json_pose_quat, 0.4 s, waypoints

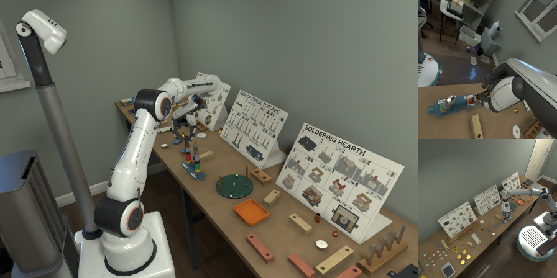R 384 507 166, 1 0 -100, -91 43 0, 25, tips 21 43 177, 34 89 178, 9 90 178, -14 57 94, -30 55 84. Base. Camera 153 -734 827, 24 85 -48, 95 -30 -7
{"arm": {"position": [0.384, 0.507, 0.166], "rotation": [0.002, -0.536, 0.844, -0.002], "gripper": 0.025, "thumb": [0.021, 0.043, 0.177], "index": [0.034, 0.089, 0.178], "middle": [0.009, 0.090, 0.178], "ring": [-0.014, 0.057, 0.094], "little": [-0.030, 0.055, 0.084]}, "base": [0.000, 0.000, 0.000]}

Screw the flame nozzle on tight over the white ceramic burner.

{"arm": {"gripper": 0.013, "thumb": [0.021, 0.050, 0.176], "index": [0.034, 0.083, 0.178], "middle": [0.009, 0.083, 0.178], "little": [-0.030, 0.055, 0.085]}}
